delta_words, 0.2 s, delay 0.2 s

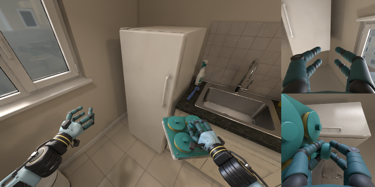R 257 421 348, -16 14 98, -3 -99 14, 11, tips 19 -16 131, 19 11 130, -19 11 129, -19 -19 131. L -260 368 374, 17 1 98, -98 0 17, 34, tips 19 25 131, 19 -25 131, -19 -25 131, -19 25 131. Base. Head 0 34. Camera 1111, 0 57 82, 100 0 0

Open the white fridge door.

R up 4 near 3 tipaway 0 close 11t499528485i500465475m500466475r500541473 L up 1 near 3 tipaway 0t500500500i500499500m500499500r500499500 B513513484
